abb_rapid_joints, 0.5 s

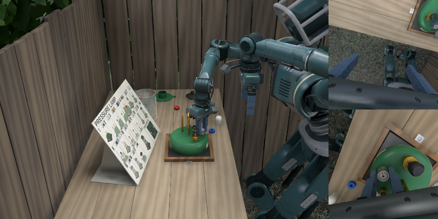R joints 96 7 -103 84 -83 78 -58, 451 36 92, 1 1 -100, 73 69 1, 27. L joints -8 126 37 119 -46 93 -135, 313 273 332, 0 0 -100, 0 -100 0, 110. Torso joints 351. Base. Camera 536 1389 881, 5 -89 -45, -100 -3 -4
T_ROB_R: MoveAbsJ [96.3,6.8,-102.9,83.9,-82.5,78.2,-57.6], vmax, fine, tool0;
T_ROB_R: g_MoveTo 26.6;
T_ROB_L: MoveAbsJ [-7.9,125.7,37.1,119.3,-46.5,92.5,-135.2], vmax, fine, tool0;
T_ROB_L: g_MoveTo 110.0;
Set_torso [351.0];
Set_base [0.0,0.0,0.0];

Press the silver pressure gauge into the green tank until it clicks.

T_ROB_R: MoveAbsJ [94.8,6.6,-104.1,83.6,-83.6,77.0,-57.7], vmax, fine, tool0;
T_ROB_R: g_MoveTo 15.9;
T_ROB_L: MoveAbsJ [-8.2,126.0,37.1,118.9,-46.4,92.6,-135.4], vmax, fine, tool0;
Set_torso [349.7];
Set_base [0.2,-0.2,0.0];
